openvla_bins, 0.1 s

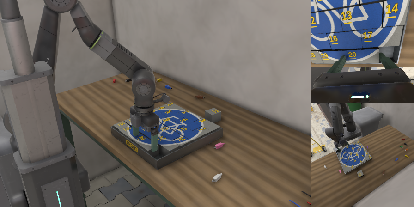R -37 129 1235, 0 86 51, 59 41 -69, 103. Camera 1555, -7 -90 -43

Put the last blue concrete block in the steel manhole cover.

129 122 125 128 128 128 147
